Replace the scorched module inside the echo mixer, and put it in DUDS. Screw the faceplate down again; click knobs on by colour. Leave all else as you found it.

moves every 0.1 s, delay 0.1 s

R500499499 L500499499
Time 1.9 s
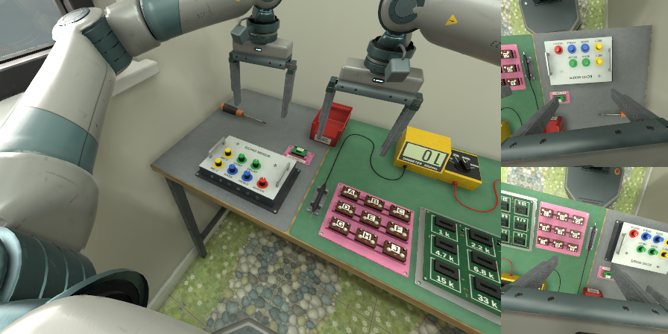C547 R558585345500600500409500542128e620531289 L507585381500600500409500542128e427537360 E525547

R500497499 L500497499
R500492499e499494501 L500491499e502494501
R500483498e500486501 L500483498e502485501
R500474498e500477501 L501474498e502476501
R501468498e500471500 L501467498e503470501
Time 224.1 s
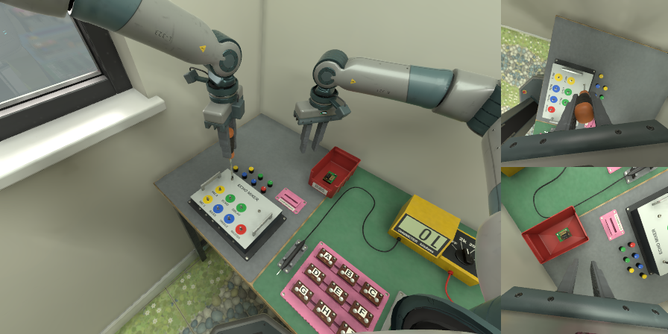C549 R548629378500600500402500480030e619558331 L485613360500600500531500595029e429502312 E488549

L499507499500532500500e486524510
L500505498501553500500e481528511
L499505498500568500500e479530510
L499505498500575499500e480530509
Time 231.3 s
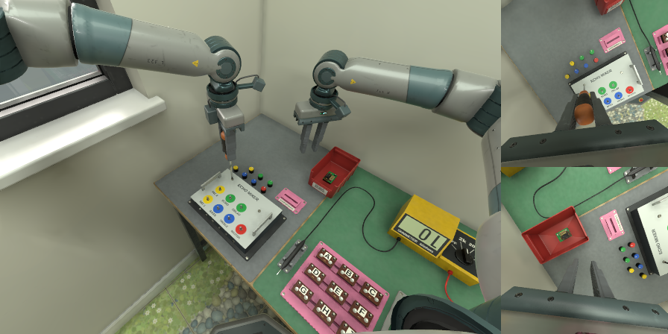C549 R548629378500600500402500480030e619559332 L485616360500600500523501403029e414523318 E488549

L500504500500577500500
L500504500500576500500
L500504500500576500500
L500504500500575499500e496518503
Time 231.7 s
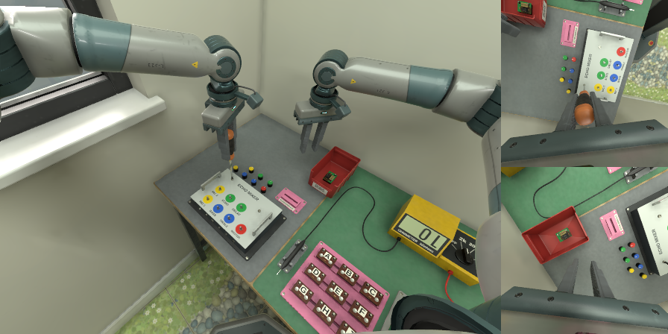C549 R548629378500600500402500480030e619558332 L485615360499600501442500419029e413528319 E488549

L500504500500575499500e498516503
L501504499500575499500e499515503
L501504499500575500500e500515503
L501504499500575500500e500516503
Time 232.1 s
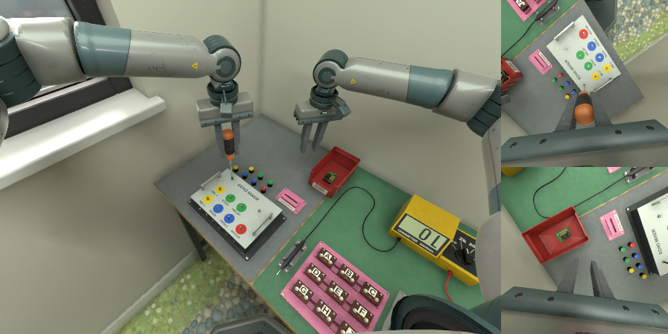C549 R548629378500600500402500480030e620558332 L485615360500600500401500488029e412532320 E488549

L501501499500561500500e499513502
L500496498500538499500
L499494498500503499500
L499494499500469499500
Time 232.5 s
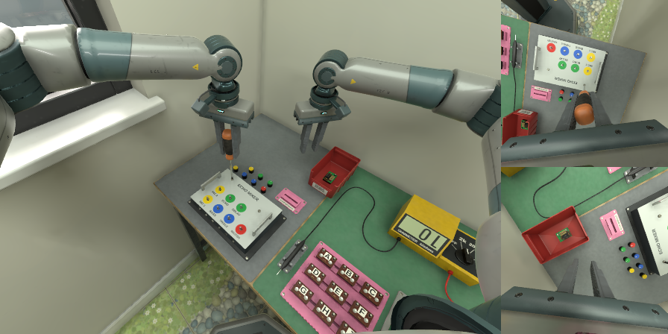C549 R548629378500600500402500480030e619558331 L485615360500600500407500537029e411534320 E488549

L499494498500445500500e503490499
L498497498500433500500e504488499
L498498498500428500500
L498499498500426500500
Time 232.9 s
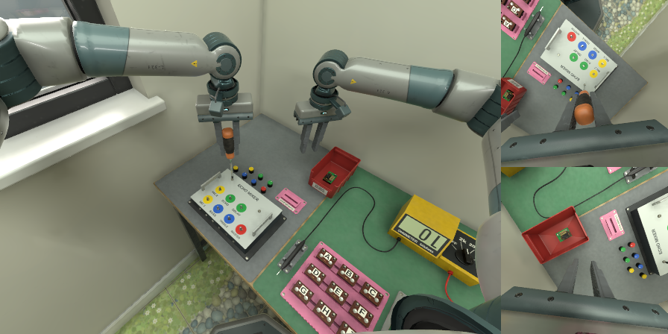C549 R548629378500600500402500480030e619558331 L485614360500600500404500472029e412530319 E488549

L498498498500426499500
L498499498500426499500e505489499
L499499498500426499500
L499499498500424500500
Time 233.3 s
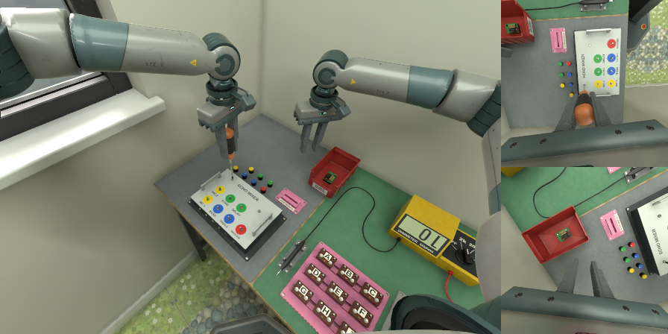C549 R548629378500600500402500480030e620558331 L485614360500600500456500410029e413526318 E488549

L500499497500423500500e508486498
L499499497500422500500
L500498497500422499500
L500498497500422499500e510484498
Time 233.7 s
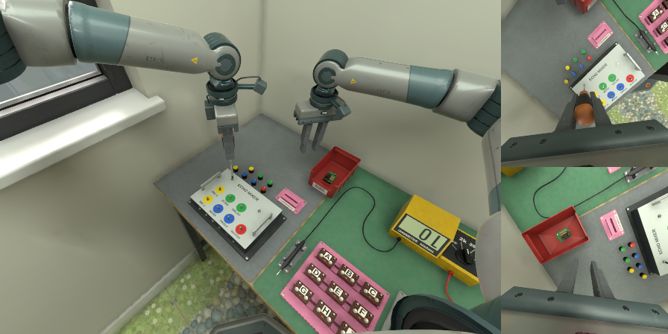C549 R548629378500600500402500480030e619558331 L485614359500600500540500408029e415521318 E488549

L500498498500422499500
L500499498500422500500
L500499498500422500500e515482497
L501499499500422500500
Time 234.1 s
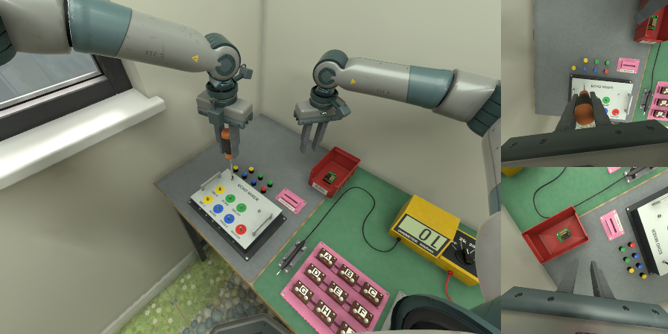C549 R548629378500600500402500480030e620558331 L485614359500600500596500472029e418515316 E488549

L501498499500422500500
L500498500500422500500e520480496
L500499499500422500500
L500499500500422500500
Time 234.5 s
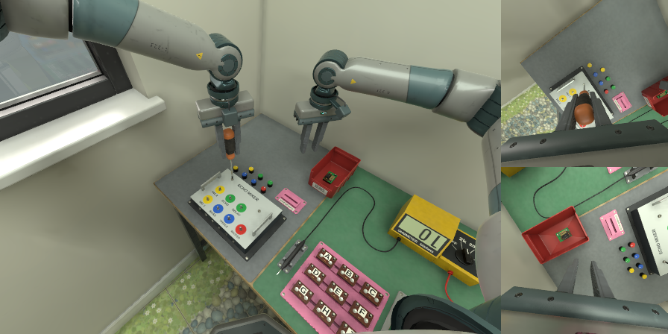C549 R548629378500600500402500480030e619558331 L485614359500600500583500556029e424507315 E488549

L500499500500429500500
L499498500500451500500
hold
hold
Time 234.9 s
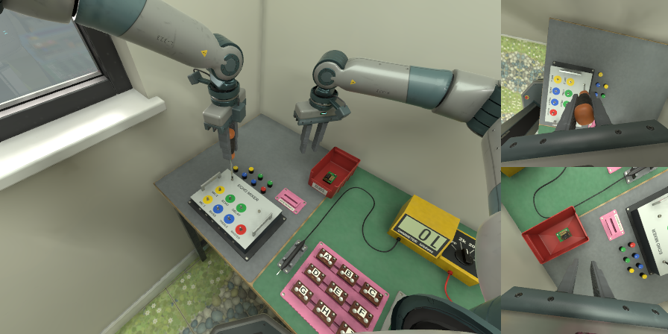C549 R548629378500600500402500480030e619559331 L486614360500600500534500594029e429502313 E488549

L499499499500497500500
hold
hold
L500504498500501500500
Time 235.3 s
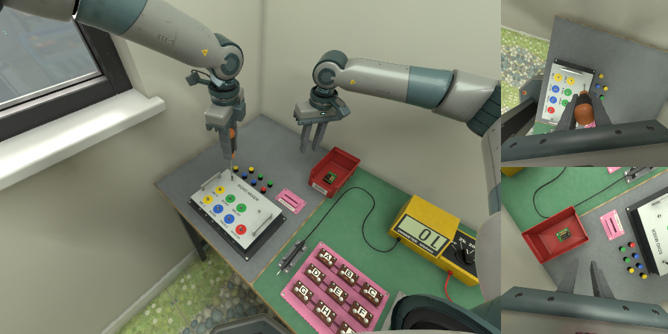C549 R548629378500600500402500480030e619559331 L486614360500600500532500595029e429502313 E488549

L500509498500506500500
L499509497500525499500
L499505497500547499500
L498505497500564499500
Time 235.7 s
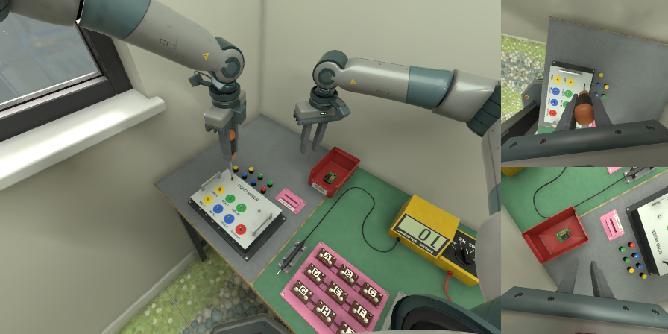C549 R548629378500600500402500480030e619559332 L486616360500600500552500586029e428505314 E488549

L498505498500573499500e480526508
L498505498500577499500
L498505498500578499500
L498505498500579499500
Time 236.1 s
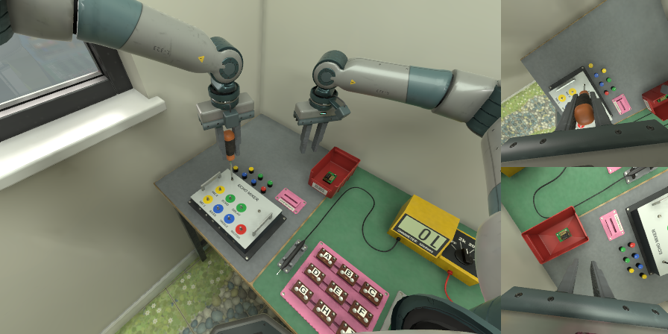C549 R548629378500600500402500480030e619559332 L485616359499600500598500520029e422511316 E488549

L497505499500579499500
L497505499500579499500e485526506
L498505500500579499500e487525505
L498505500500579499500e489524505
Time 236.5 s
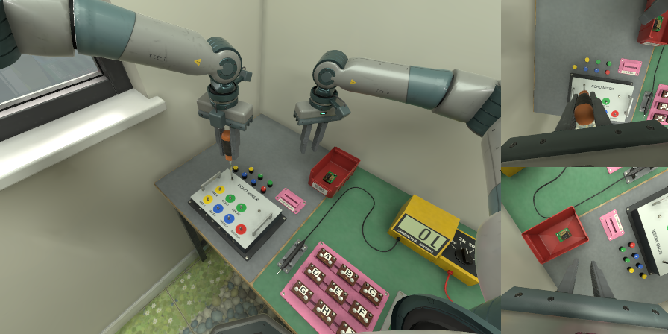C549 R548629378500600500402500480030e619559332 L485616359500600500578500438029e417518318 E488549

L499505500500579499500e491524505
L499505500500579499500
L499505500500578499500
L499505500500578499500
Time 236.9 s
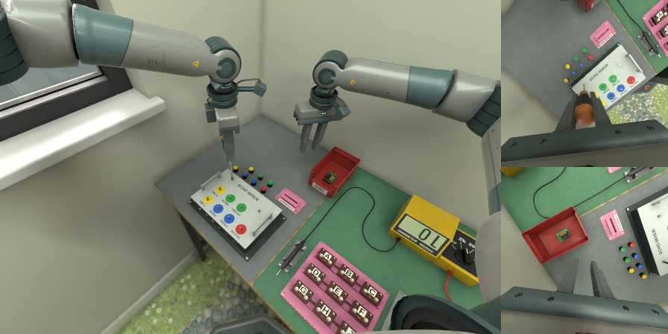C549 R548629378500600500402500480030e619559332 L484616360499600500502500400029e414524319 E488549

L500505500500576499500
L500505500500576499500e495519503
L501505500500575499500e497517503
L501505499500575499500
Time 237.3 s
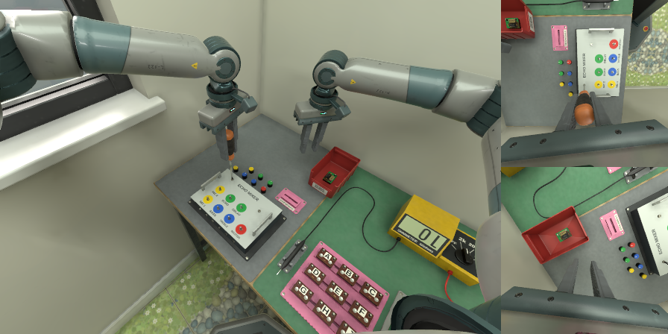C549 R548629378500600500402500480030e619559332 L485616360500600500427500432029e412529319 E488549

L501505499500575500500
L501505499500575500500
L501505499500575500500
L500502498500561499500
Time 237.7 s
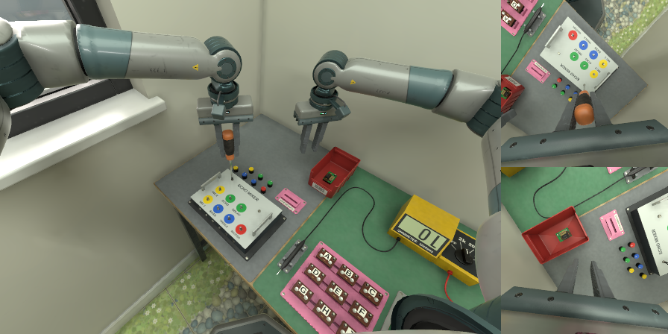C549 R548629378500600500402500480030e619559332 L485616361500600500400500509029e412533320 E488549

L500496498500538499500e498504500
L499494498500504499500e499497499
L499494499500470499500e502492499
L499495498500445500500
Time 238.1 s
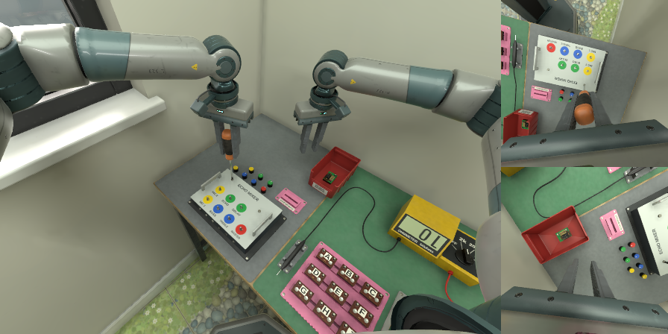C549 R548629378500600500402500480030e620558331 L485615360501600500404500528029e411532319 E488549

L498497498499432500500
L498498498499428500500
L497498499500426499500e503490499
L498499498500426500500
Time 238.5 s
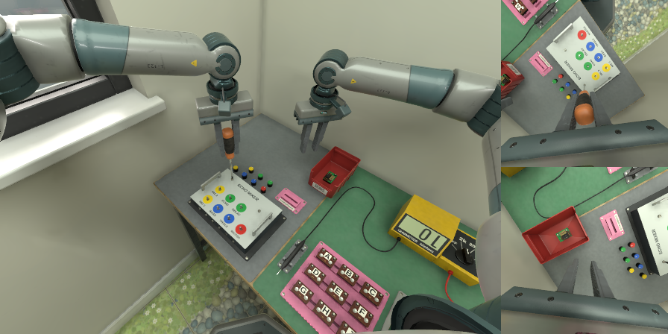C549 R548629378500600500402500480030e619558331 L485614360500600500412500452029e412529319 E488549

L498499497500424500500
L499499497500423500500e505487498
L499499497500422499500
L499499497500422499500e507485498
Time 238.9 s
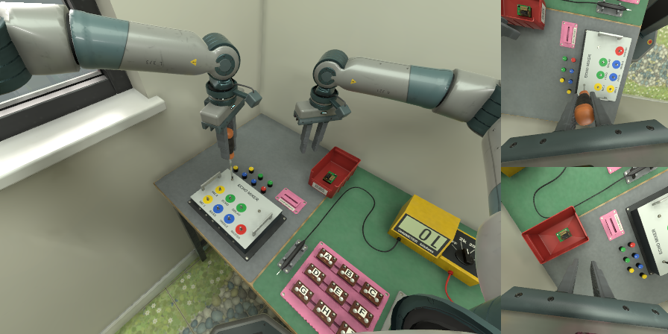C549 R548629378500600500402500480030e619558331 L484615360500600500478500402029e413524318 E488549

L499498497500422499500
L500499497499422500500
L501498498500422500500e512484498
L501499498500422500500
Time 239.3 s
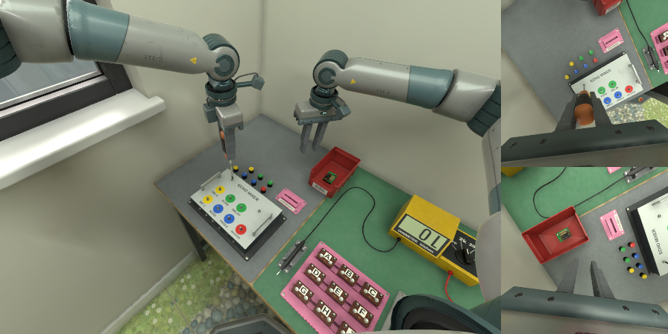C549 R548629378500600500402500480030e620558331 L485615359500600500561500421029e416519317 E488549

L500498498500422500500e514480496
L500499498500422500500
L500498499500422500500
L501499499500422500500
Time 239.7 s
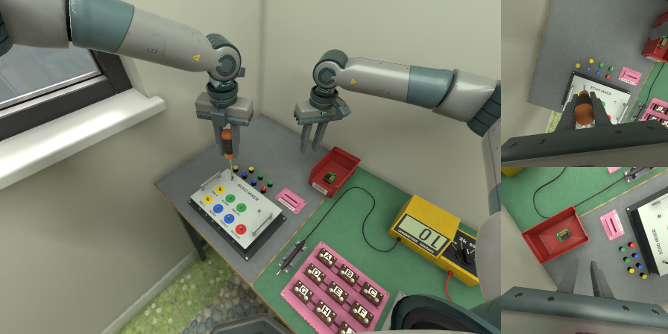C549 R548629378500600500402500480030e619558331 L485614359500600500600500496029e420512316 E488549

L501499499500422500500e521479495
L501499499500422500500
L500498500500422500500
L500498500500431500500
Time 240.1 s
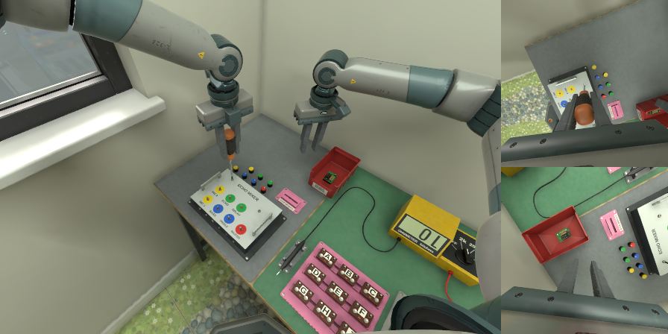C549 R548629378500600500402500480030e619558331 L486615359500600500567500574029e427504314 E488549

L499498500500454500500
L499499499500476500500
hold
hold
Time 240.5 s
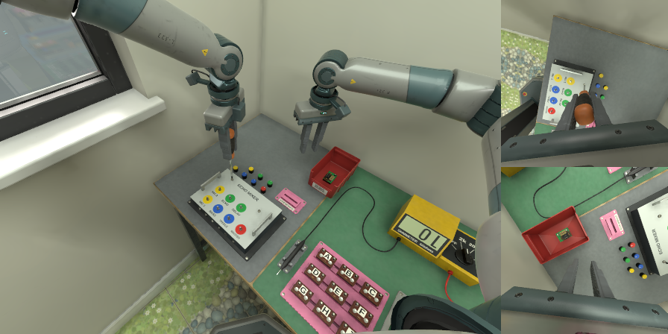C549 R548629378500600500402500480030e619558331 L485614359500600500532500595029e430501312 E488549

hold
L500504498500501500500
L500508498500506500500e494516507
L500509498500525500500e485525510
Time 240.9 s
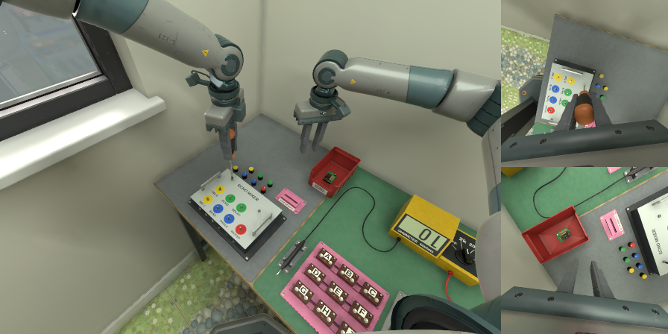C549 R548629378500600500402500480030e619558331 L486616359500600500533500594029e430502313 E488549

L499505498500547500500e478528510
L498505498500564499500e476530510
L497505498499573499500e476530509
L497505498500577499500e478529508
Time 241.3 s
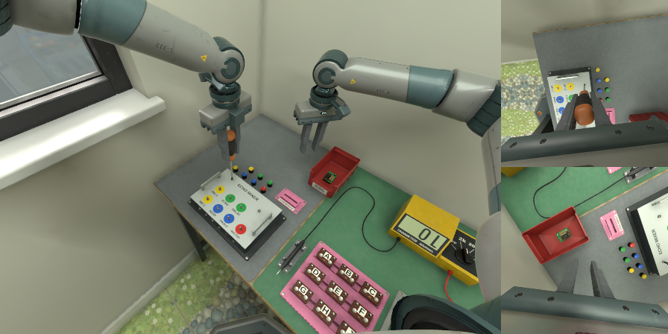C549 R548629378500600500402500480030e619559332 L486616359499600500580501559029e424509316 E488549

L497505499500578499500e480528507
L497505499500579499500e483528507
L497505499500579499500e484527506
L498505500500579499500e487526506
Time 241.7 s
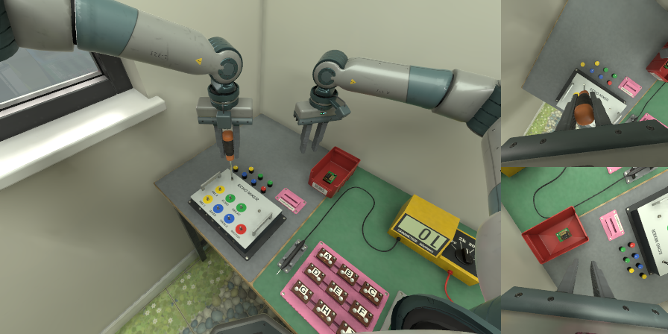C549 R548629378500600500402500480030e619559332 L485616359499600500597501477029e418516317 E488549

L498505500500579499500e487526505
L498505500500579499500e489525505
L498505500500579499500e489524504
L499505501500578499500e491523504
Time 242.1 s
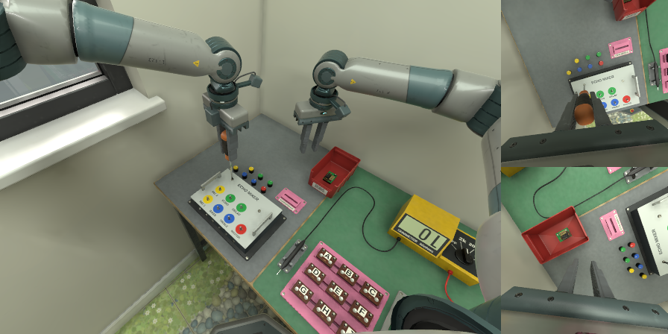C549 R548629378500600500402500480030e619559332 L484616360499600500544501410029e415522318 E488549

L499505501500577499500e492523504
L500505501500576499500e494522504
L500505500500575499500e494520503
L501505500500575499500e495520503
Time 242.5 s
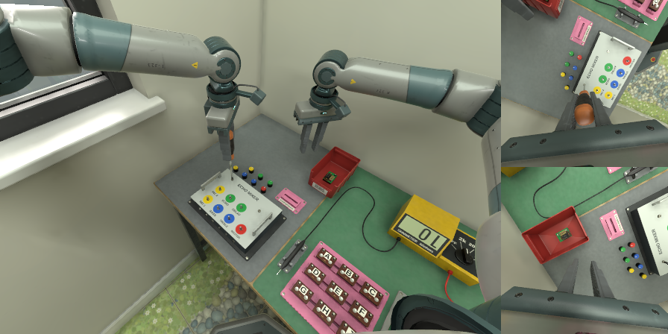C549 R548629378500600500402500480030e619559332 L484616360499600500462500407029e413527319 E488549

L501505500500575499500e496519503
L501505500500575499500e497518503
L501505499500575499500
L501505499500575499500
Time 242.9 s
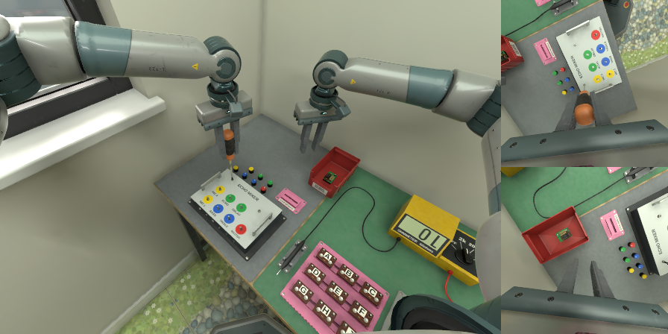C549 R548629378500600500402500480030e619559332 L485616361500600500406500466029e412531320 E488549

L501505498500575499500
L501502498500563500500
L500497498500541500500
L499494498500508499500
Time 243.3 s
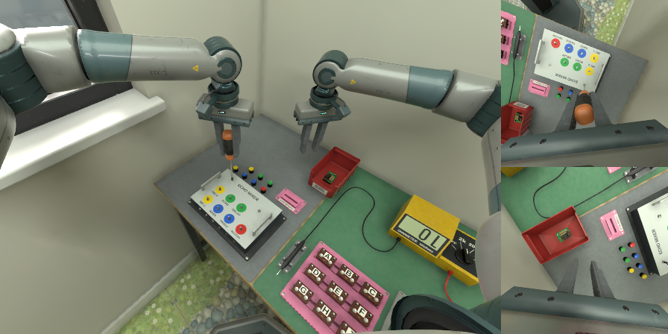C549 R548629378500600500402500480030e619559332 L485616360500600501406500535029e411535320 E488549

L499494499499473499500e501493499
L498495498500447499500
L498497498500433500500
L498498498500428500500
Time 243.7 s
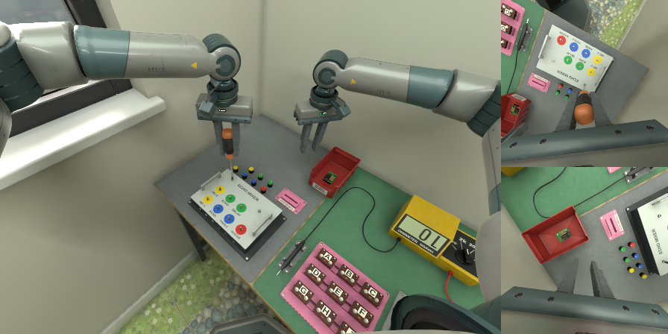C549 R548629378500600500402500480030e620558331 L485615360500600500400500494029e411532319 E488549

L498499498499426500500e504490499
L498498498499426500500
L498498498500426500500
L499499497500426500500
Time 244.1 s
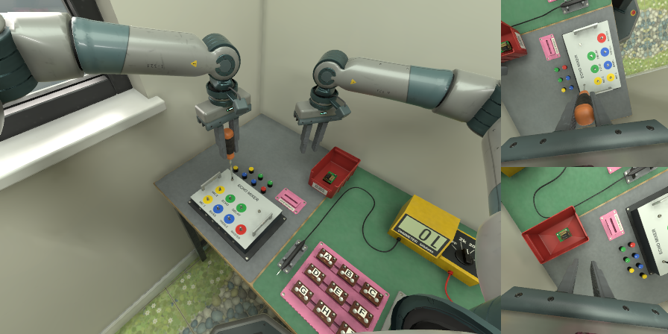C549 R548629378500600500402500480030e619558331 L485615360500600500437500422029e412528319 E488549

L499499497500425500500e505487498
L499499497500423499500
L499499497500422499500
L500498497500422500500e509485498
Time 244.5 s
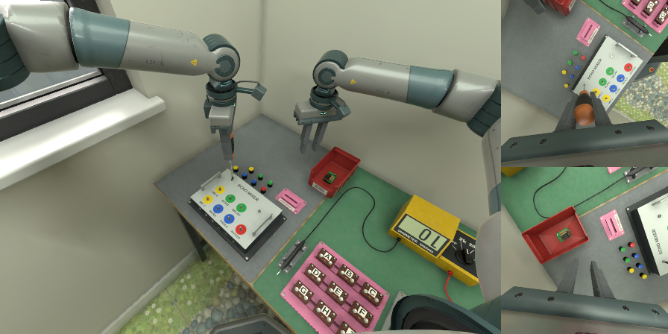C549 R548629378500600500402500480030e619558331 L485615359501600500517500402029e413523318 E488549

L500499497499422500500
L501498498500422500500
L501499498500422500500e513482497
L501499498500422500500
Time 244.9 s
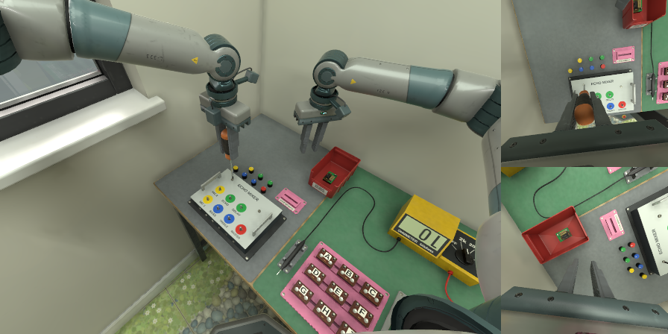C549 R548629378500600500402500480030e619558331 L485615359500600500587500450029e416517317 E488549

L501499499500422500500
L501498499500422500500
L500498499500422500500e519480496
L501498500500422500500
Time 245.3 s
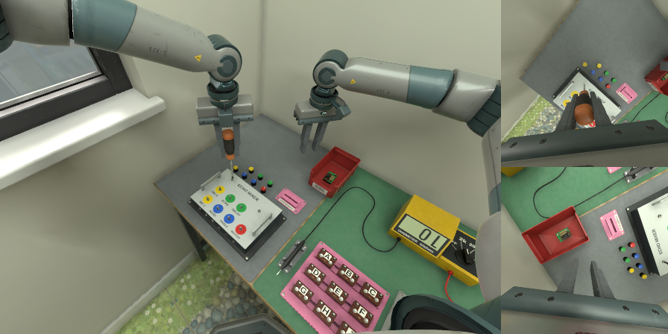C549 R548629378500600500402500480030e619558331 L486615359500600500594500535029e421510315 E488549

L500499500500422500500
L500499500500427500500
L500498500500448500500
hold
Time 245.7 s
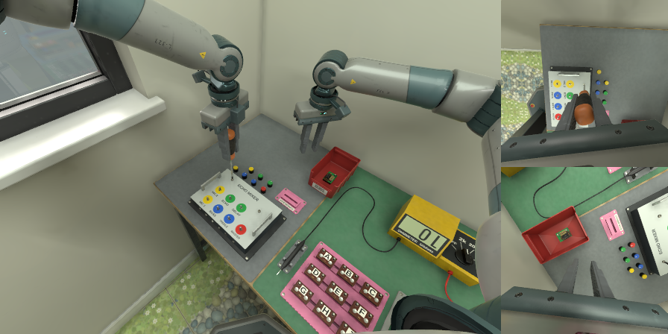C549 R548629378500600500402500480030e619558331 L486615359500600500540500591029e428504313 E488549

hold
hold
L499499498500499500500
L499499498
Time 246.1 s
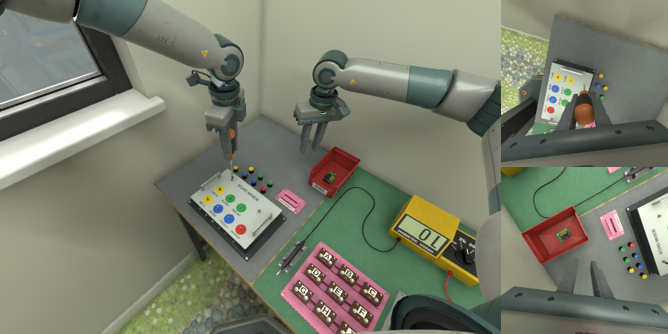C549 R548629378500600500402500480030e619558331 L486615359500600500532500595029e429503313 E488549

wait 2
L499502499
L499507499500502500500
L499509498500517500500
L498507498500539500500
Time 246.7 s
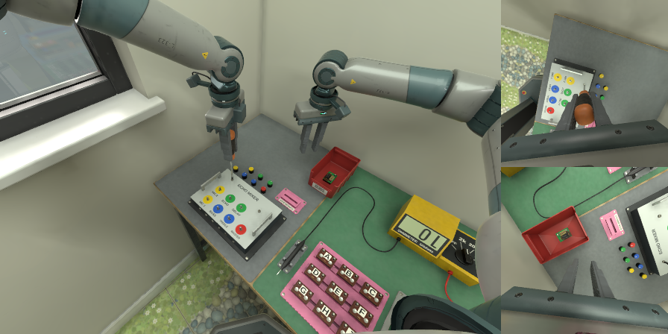C549 R548629378500600500402500480030e619558331 L486616359500600500536500593029e429504314 E488549

L498505497500559499500
L497505497500570499500e480525508
L497505498500575499500e481525507
L497505498500577499500
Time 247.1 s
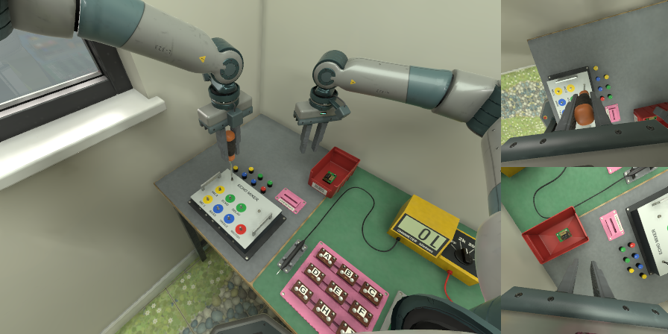C549 R548629378500600500402500480030e619559332 L485616359500600500587500549029e423510316 E488549

L497505498500578499500
L497505499500579499500
L497505499500579499500
L497505500500579499500e487525505
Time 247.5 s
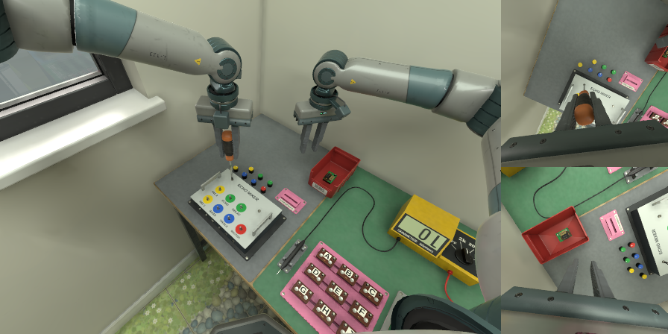C549 R548629378500600500402500480030e619559332 L485616359500600500594500465029e418517317 E488549

L497505500500579499500
L498505500501579499500
L499505500501579499500
L499505501500580499500
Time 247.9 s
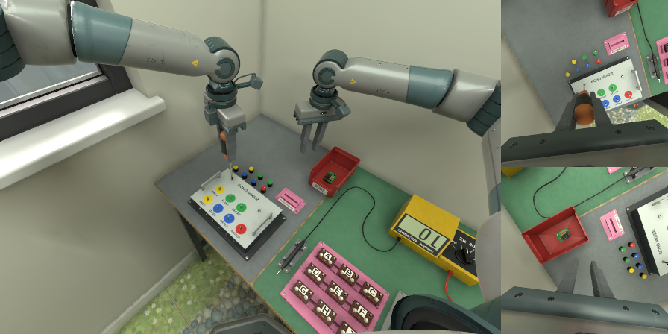C549 R548629378500600500402500480030e619558332 L484616360500600500535500406029e414523318 E488549

L499505501500565499500e496518504
L499499499500500500500e501502501
hold
hold
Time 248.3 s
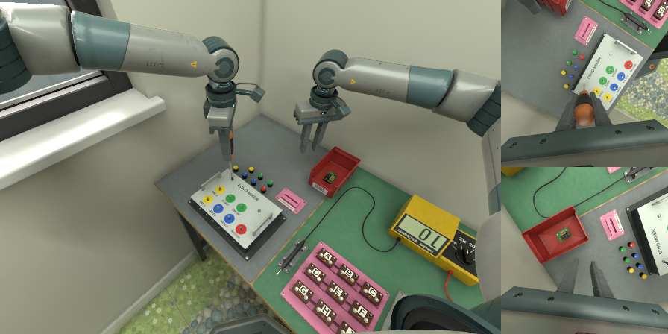C549 R548629378500600500402500480030e619558332 L484616360500600500502500400029e413525319 E488549

hold
hold
hold
hold
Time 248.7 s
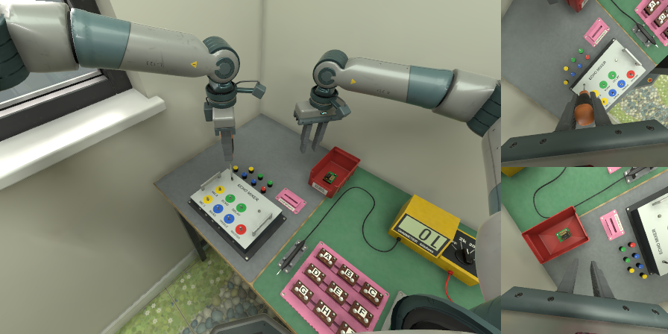C549 R548629378500600500402500480030e619558331 L484616360500600500512500401029e413524318 E488549

L499499499500500500500
R498499499500501500504 L499498499500502500500
R492500499500503500500 L500493499
R483501499500507500500 L499486499501503500500
R467503499500514500500 L499475498501508500500
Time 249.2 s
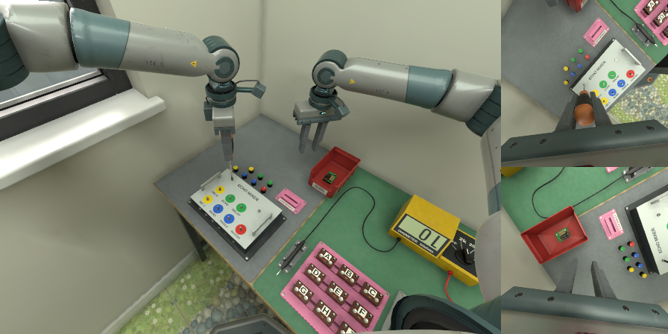C549 R546629378499600500402500483034e618559332 L484614360500600500510500401029e413523318 E488549

R453505500500521500500 L497468497500513499500
R441507500500526500500 L489468492500519499500
R434508500500529500500 L479474486500522500500
R431509500500530500500 L465482476500526500500
